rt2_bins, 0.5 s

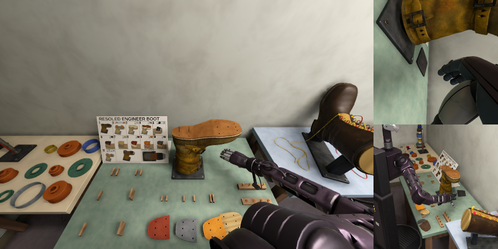R 337 -442 99, 52 -31 -79, 74 62 25, 81, tips 13 -16 100, 18 94 101, 3 95 102, -10 95 99, -24 92 82. Base. Camera 124 -46 683, 66 -38 -65, -50 -87 0

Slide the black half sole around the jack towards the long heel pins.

0 129 128 128 128 128 128 0 128 128 128 128 128 128 128 128 128 128 128 128 128 128 128 174 100 128
